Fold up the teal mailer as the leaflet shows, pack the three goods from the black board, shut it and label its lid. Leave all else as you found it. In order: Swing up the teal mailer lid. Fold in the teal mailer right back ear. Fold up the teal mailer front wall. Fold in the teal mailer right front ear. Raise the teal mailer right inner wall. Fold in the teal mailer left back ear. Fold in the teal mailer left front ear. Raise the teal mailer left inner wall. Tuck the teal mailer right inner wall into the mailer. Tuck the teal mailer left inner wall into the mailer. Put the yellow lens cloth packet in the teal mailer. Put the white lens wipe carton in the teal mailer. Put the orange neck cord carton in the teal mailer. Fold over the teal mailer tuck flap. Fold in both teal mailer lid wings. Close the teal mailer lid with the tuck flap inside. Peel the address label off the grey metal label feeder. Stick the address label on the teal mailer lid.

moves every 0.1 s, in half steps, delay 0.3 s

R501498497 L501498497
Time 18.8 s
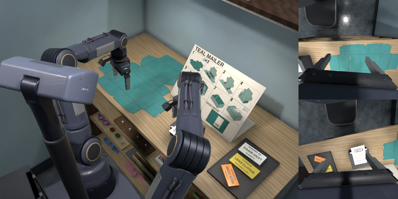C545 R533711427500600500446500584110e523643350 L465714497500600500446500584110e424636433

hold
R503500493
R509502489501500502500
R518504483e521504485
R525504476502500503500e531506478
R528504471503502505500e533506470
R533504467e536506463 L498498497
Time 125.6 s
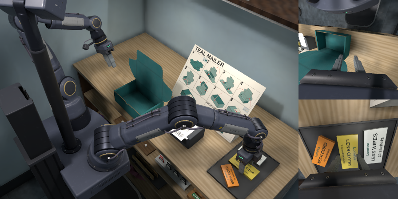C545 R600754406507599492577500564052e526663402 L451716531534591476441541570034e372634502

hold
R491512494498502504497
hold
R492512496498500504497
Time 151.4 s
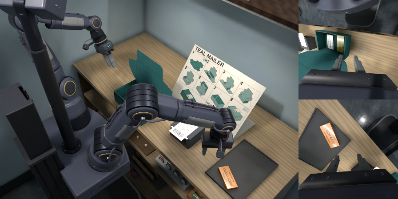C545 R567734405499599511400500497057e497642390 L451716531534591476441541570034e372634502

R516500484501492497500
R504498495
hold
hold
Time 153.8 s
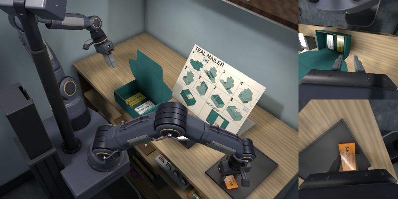C545 R580756395498599510402500481044e515655387 L451716531534591476441541570034e372634502

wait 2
R497484499
R497464499
R498430501
R498398501
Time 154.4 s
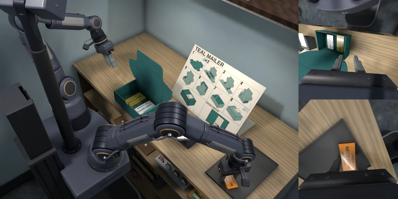C545 R579755395498599510402500481044e515655388 L451716531534591476441541570034e372634502

R497388499
R497402499
R498438501
R498470501
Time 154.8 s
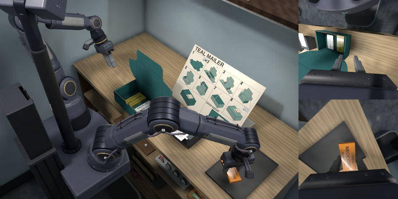C545 R579736395498600510402500481044e508649388 L451716531534591476441541570034e372634502

R499488498
hold
hold
hold
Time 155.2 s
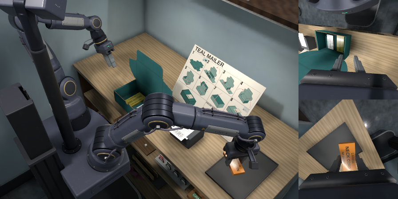C545 R580727395498599510402500481044e505647389 L451716531534591476441541570034e372634502

hold
hold
R497500499
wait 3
B496501500
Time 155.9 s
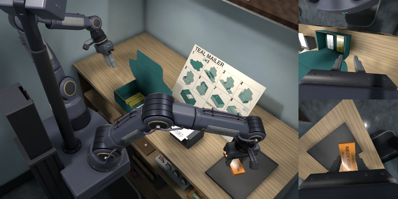C545 R580728395498599510402500481044e506647388 L451716531534591476441541570034e372634502

B483503500
B468506500
B458508500
B459508500
B467507500
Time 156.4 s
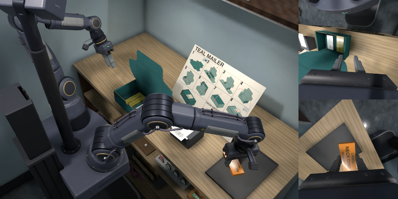C545 R576728393498599510402499481044e499647385 L448717529533591476441540570034e366634498

B484503500
hold
hold
hold
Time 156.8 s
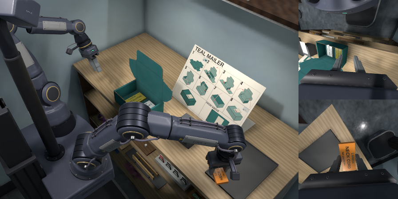C545 R560727385498599510402500481044e487647378 L432716520534591476441541570034e353634492

hold
hold
hold
hold
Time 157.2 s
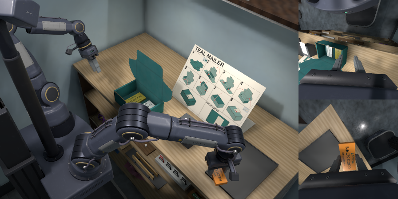C545 R561728385498599510402500481044e487647379 L433716521534591476441541570034e354634493

R467500544500516500500 L515486514485486506504
R435504589500534500500 L533472526472472512500
R424504605500540500500 L538470534466468514500
R423504606500542500500 L540468533466468514500
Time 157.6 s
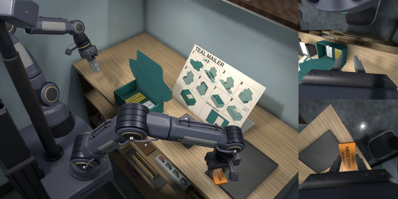C545 R559728389498599510401500486044e485645379 L434715522533590473437542565034e355634495

R425504603500540500500 L539468532466468514500
R423506604500540500500 L539466532466466514500
R425506603500540500500 L539466532467466513500
R425504603503542501500 L540468531466468514500
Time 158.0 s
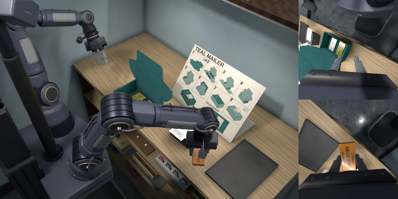C545 R542729412502600510401500516044e474639382 L443708529532585458420548536038e364636509

R425504603503540501500 L539468532466468514500
R426506601500540500500 L539468532467468513500
R426506601500540500500 L540470526467468513500
R426506604501540502500 L544472521466466514500
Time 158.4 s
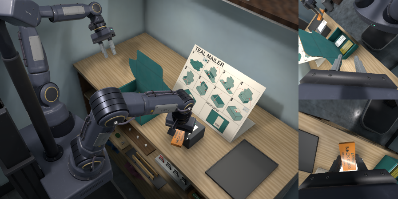C545 R526731435505599509411501545044e470637384 L452701536535576446410543502038e372641520

R430504604501532502500 L547474512466466514500
R430504604501522502500 L548478503467468513500
R431504608503516501500 L552482494466468514500
R434504609502514499500 L556486486466466514500
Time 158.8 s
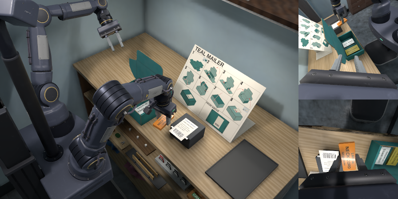C545 R511732458507600507426501567044e474637393 L462695541542565437409529470038e379645527

R436506605500512500500 L558488482469466514500
R441512598501510502500 L556490479470470513500
R462546572503508501500 L542502473480482506500
R488578540 L528514471494494502500
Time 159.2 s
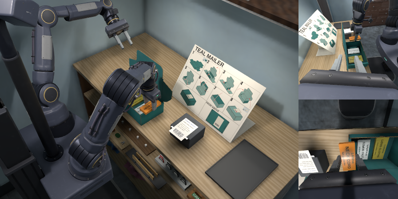C545 R496734482508599506434501575044e478639410 L474692539552554434418508443038e384647530

R499578516e524530549 L525518469
R501556502e520522530 L523518470
R501538497 L520518469
R501522497 L516516474
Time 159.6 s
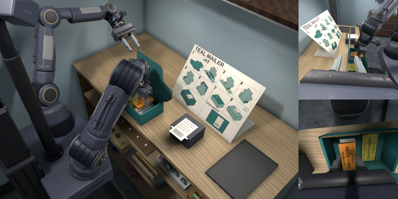C545 R491747493508599506436500577044e481644425 L482695534555550433423500436038e386648530

R501512497500500500500 L512510482
L506504491
hold
R499498498
